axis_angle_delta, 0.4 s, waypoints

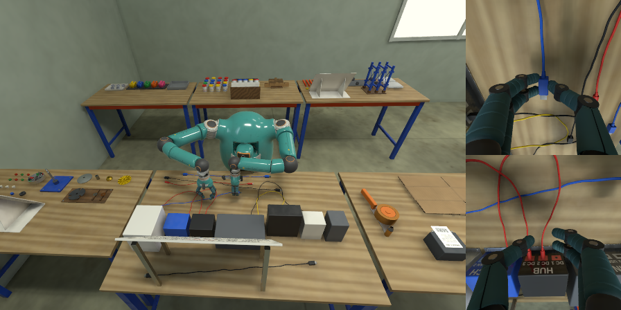R 436 -222 975, 4 -1 -100, -2 100 -1, 27, tips 0 -23 145, 12 21 146, -12 22 146. L 353 -54 926, 3 2 -100, -99 12 -3, 10, tips 0 14 144, 12 -13 146, -12 -12 146. Base. Camera 1272 28 1966, -78 -8 -63, -7 100 -4

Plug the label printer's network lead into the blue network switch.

right position: 0.0 0.0 0.0; thumb: 0.0 0.0 0.0; index: 0.0 0.0 0.0; middle: 0.0 0.0 0.0
left position: 1.9 -0.3 1.1; rotation: 0.00 0.00 -1.00 17.1; gripper: 0.0; thumb: 0.0 -2.5 -1.3; index: 0.0 2.2 -1.0; middle: 0.0 2.2 -1.1
base: 0.0 0.0 0.0
